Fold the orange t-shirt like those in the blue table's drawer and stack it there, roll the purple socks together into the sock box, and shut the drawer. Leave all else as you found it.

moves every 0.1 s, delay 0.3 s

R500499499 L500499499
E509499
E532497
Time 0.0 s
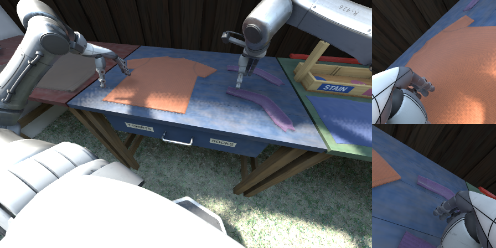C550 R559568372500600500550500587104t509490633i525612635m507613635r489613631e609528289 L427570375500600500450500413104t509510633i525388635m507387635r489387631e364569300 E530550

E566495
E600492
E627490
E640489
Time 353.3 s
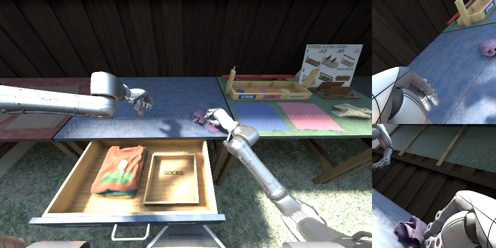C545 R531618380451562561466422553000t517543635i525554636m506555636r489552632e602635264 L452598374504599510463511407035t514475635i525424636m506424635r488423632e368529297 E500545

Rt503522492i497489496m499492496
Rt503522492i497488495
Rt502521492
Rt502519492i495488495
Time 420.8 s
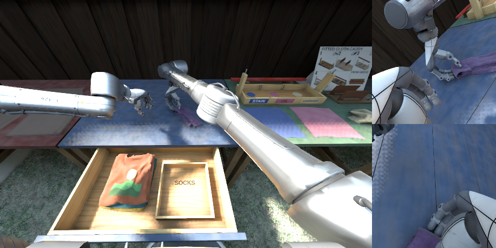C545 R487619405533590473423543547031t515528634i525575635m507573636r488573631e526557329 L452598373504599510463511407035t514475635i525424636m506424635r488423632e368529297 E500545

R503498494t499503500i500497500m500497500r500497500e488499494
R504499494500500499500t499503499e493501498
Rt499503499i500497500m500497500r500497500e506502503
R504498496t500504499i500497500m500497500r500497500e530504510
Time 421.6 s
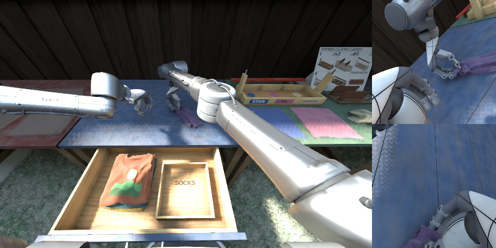C545 R489620404536589472424546546010t517540632i524567634m507566634r488565631e527555330 L452598373504599510464511407035t514475635i525424636m506424635r488423632e368529297 E500545

Rt500504499
Rt500504499r500499500
R502499498t500504499
Rt500504499i500497500
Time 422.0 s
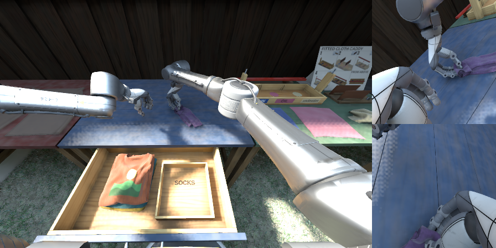C545 R489618403533591474422542547008t517541632i524565634m506564635r489563631e542556334 L452598373504599510463511408035t514475635i525424636m506424635r488423632e368529297 E500545

Rt500504499
Rt500505499
Rt500505499i500497499m500497500r500499500
R502499497t500505499
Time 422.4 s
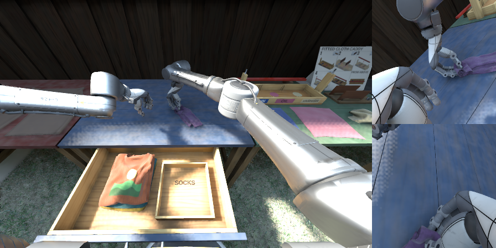C545 R489619403532591473422542547007t517541632i524565634m506564634r489562631e543556334 L452598373504599510464511407035t514475635i525424636m506424635r488423632e368529297 E500545

Rt500506498i499496499m500496499
R502498497t500506498r500498500
Rt500506498
Rt500506498i500496499
Rt500506498
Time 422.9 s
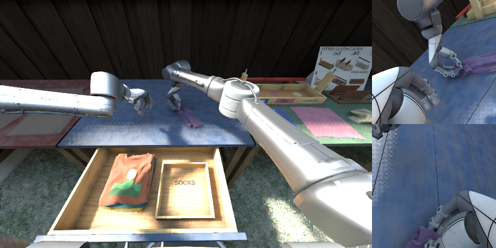C545 R490619403532591473422542547007t517541633i525564635m506564635r489561631e543556334 L452598373504599510463511408035t514475635i525424636m506424635r488423632e368529297 E500545

Rt500507498
Rt500507498
R502498497502500504500t500507498
R504494496506500509500t500507498i499496499m500496499
R507491495509501514500t500507498
R508490495510503517500t500507498
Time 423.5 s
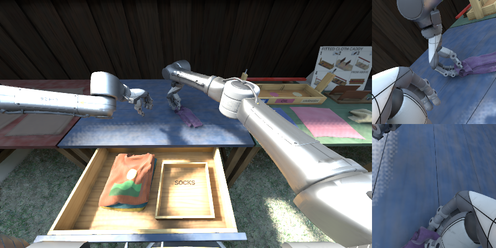C545 R490618403532591473422542547006t517542633i525564635m506563635r489559631e544556334 L452598373504599510464511407035t514475635i525424636m506424635r488423632e368529297 E500545

R508490494511503517500t500507498i500495499r500499500
R508491493511503517500t500507498
R508491493510504517500t500507497i500495498m500496498
R509493493510504517500t500508498i499495498r500499500
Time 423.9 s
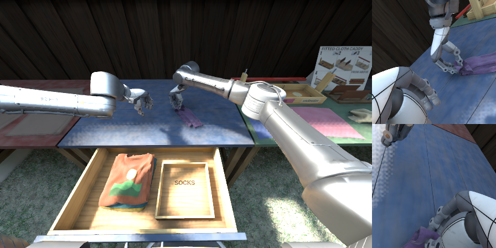C545 R490616402517597484418523552006t517542633i524564635m506563635r489559631e564559335 L452598373504599510463511408035t514475635i525424636m506424635r488423632e368529297 E500545

R509494493511504517500t500508497i499495498m500495498
R509496492511505517500t500507498
R509497492511505517500t500507498
R509498491512505517500t500507498
